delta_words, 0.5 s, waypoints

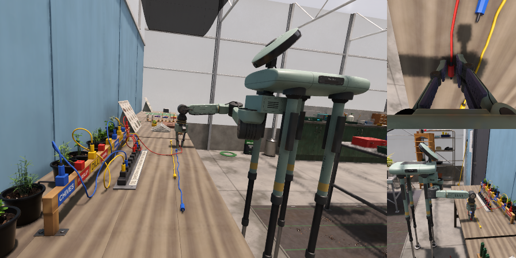R -68 334 1340, -1 100 2, -96 0 -29, 19. Base. Camera 1174, 1 16 99, 100 -8 0

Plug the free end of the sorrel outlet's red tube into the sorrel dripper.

R right 1 close 19 B500500500
